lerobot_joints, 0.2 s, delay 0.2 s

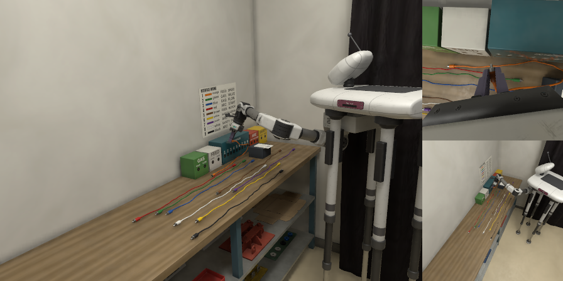R joints -90 108 79 92 90 83 -49, 699 403 174, 31 29 -91, 69 -73 0, 14. Torso joints 560. Base. Camera -902 1309 668, 87 -42 -26, -45 -89 -7
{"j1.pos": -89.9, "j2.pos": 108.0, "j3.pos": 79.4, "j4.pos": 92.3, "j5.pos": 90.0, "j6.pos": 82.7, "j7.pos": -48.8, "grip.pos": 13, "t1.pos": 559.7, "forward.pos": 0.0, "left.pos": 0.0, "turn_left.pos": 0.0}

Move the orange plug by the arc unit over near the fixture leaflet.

{"j1.pos": -83.8, "j2.pos": 111.9, "j3.pos": 76.9, "j4.pos": 82.3, "j5.pos": 91.3, "j6.pos": 92.5, "j7.pos": -59.8, "grip.pos": 0, "t1.pos": 557.6, "forward.pos": -0.2, "left.pos": 0.1, "turn_left.pos": 0.0}
